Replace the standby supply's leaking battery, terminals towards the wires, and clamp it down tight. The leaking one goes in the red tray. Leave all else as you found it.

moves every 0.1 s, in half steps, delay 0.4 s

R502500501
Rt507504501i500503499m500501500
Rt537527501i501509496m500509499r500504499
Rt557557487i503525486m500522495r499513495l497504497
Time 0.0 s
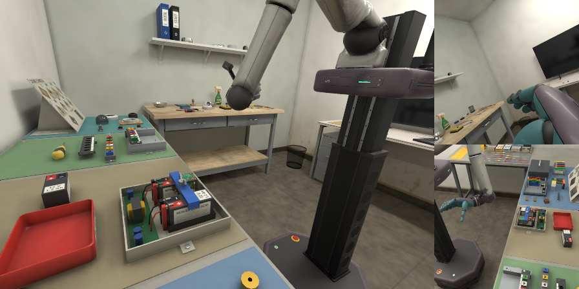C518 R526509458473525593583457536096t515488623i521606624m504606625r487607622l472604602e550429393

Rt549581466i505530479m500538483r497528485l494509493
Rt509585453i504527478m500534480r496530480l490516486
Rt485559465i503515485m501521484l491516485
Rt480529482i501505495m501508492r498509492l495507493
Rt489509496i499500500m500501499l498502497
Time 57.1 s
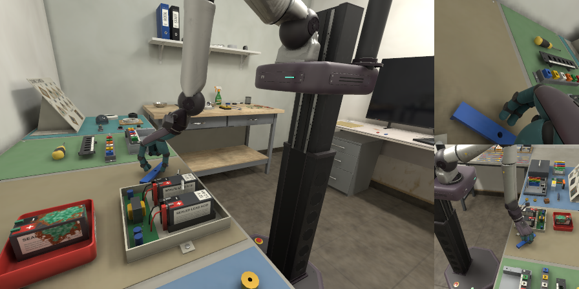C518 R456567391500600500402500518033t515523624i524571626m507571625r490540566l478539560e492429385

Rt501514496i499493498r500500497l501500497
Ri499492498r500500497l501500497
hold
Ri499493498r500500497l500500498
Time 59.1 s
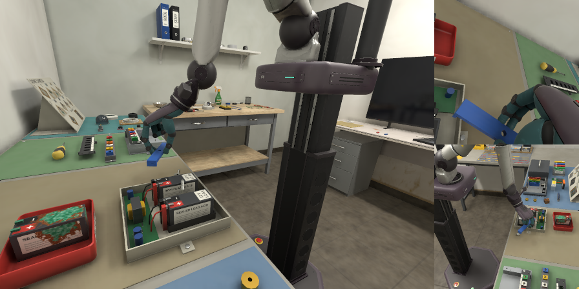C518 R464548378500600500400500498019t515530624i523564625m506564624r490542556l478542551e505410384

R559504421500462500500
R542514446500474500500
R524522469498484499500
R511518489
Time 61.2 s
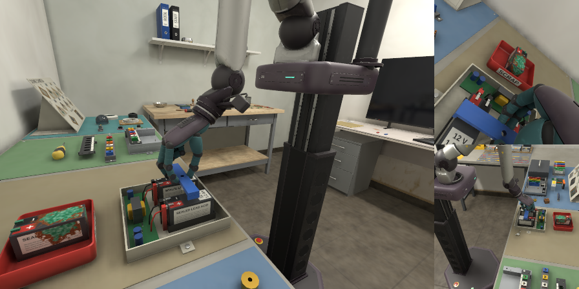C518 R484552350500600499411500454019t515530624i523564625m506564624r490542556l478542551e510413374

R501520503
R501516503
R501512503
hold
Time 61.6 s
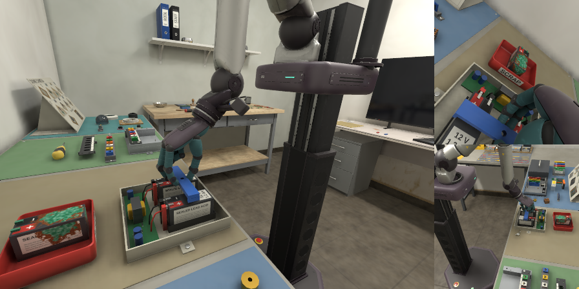C518 R484554350500600499411500454019t515530624i523564625m506564624r490542556l478542551e508415373

hold
hold
R501502503t500511497i500495499m500495499r500501500
Rt500504499i500498500m500498500r500501500
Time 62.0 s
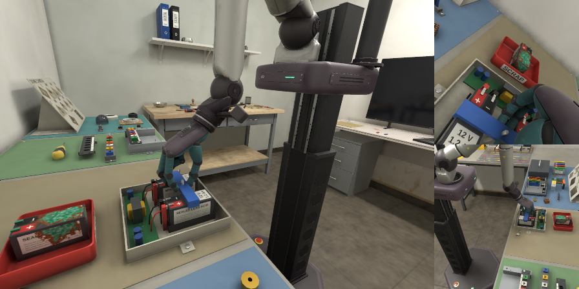C518 R484557350500600499411500454019t515530624i523564625m506564624r490542556l478542551e507418372

R501500503t500499500i500501500m500501500r500499500
R501494503t500497500i500503500m500503500r500499500
R503474503t500496500i500505500m500505500
R502456505t501500500i499500500m500500499
R498446516500506500500t501500500i500499500m500499500r500499502l500499501
R493454532500514500500i500499500m500499500r500499504l501498505
R486470555500528500500t500499501i501501500m500501501l500499503
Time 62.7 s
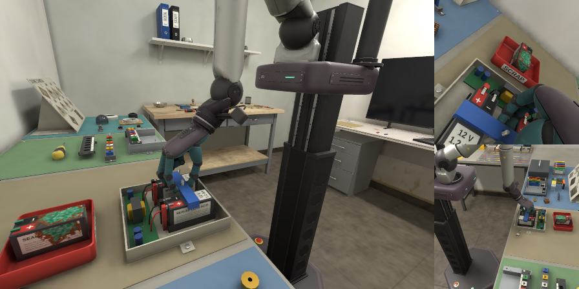C518 R484557350500600499411500454024t515527624i524567625m506567625r490542556l478542551e508417372

R479486576500536500500r500499506l501498503
R476498590502544501500i500501500l501498503
R476504594502546501500t500499500r500500504
R477506597502546501500r500500502
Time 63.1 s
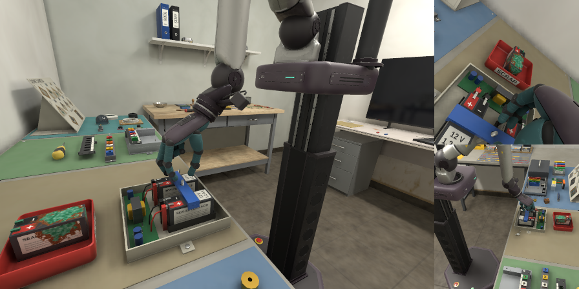C518 R483549353500600499409500458025t515527624i523567625m506567625r490541559l478540554e511410375

R477506597500546500500r500500502l500500501
R476508594500546500500
R476514590500544500500l500501501
R483536573502534501500
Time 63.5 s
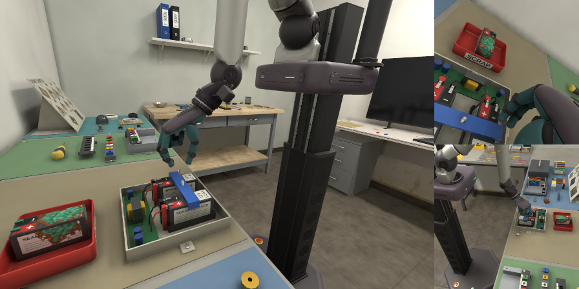C518 R479549367500600499401500483028t515526625i524568625m506568625r490540565l479538558e509409378

R489558552503524499500l500501501
R495570528l500500501
R497564512500506500500
R500542504
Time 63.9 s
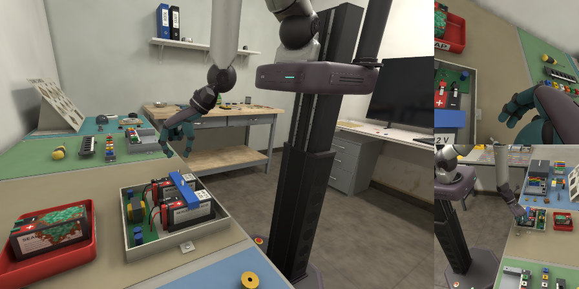C518 R475550381500600499400500507028t515525624i524568625m506568625r490540566l479538558e506411380

hold
hold
R502500501
hold
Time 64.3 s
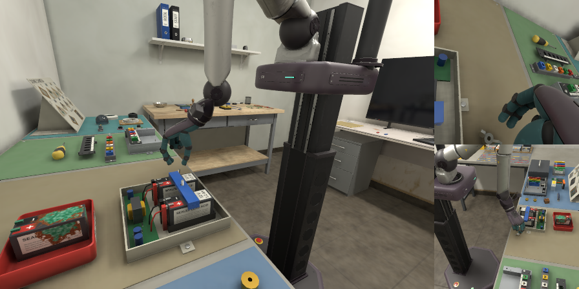C518 R473562388500600500402500518028t515525624i524568625m506568625r490540566l479539560e498424379

Rt500501500
R501504503t500506499i500498500m500498499r500500499l500500499
R499510502t500501500i500501500m501500500r499500500l501500500
R499520502i500499500m500500501
R499524502
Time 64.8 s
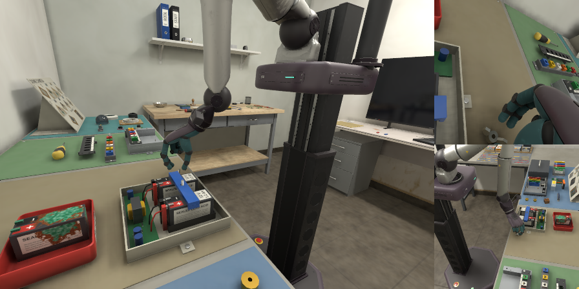C518 R474563388500600500402500518028t515525624i524568625m506568625r490540566l479539560e498424379

R501526503i500499500
R501524503t500505500i500496500m500494499
R501520503r501500500
R499512502t500505500i500496500m500494499
